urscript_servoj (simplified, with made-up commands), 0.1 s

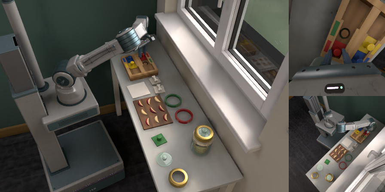R joints 30 59 72 98 121 -74 125, 565 125 53, -3 -4 -100, -93 -38 4, 33. Torso joints 395. Base. Camera -58 -1118 1079, 32 63 -71, 89 -46 -1
servoj([0.5223, 1.0225, 1.2626, 1.7085, 2.1090, -1.2884, 2.1891])
rq_move(179)
set_torso([0.395])
set_base([0.000, 0.000, 0.0000])

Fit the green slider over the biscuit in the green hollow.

servoj([0.5244, 1.0157, 1.2684, 1.7056, 2.1165, -1.2947, 2.1853])
set_base([0.000, 0.000, 0.0001])
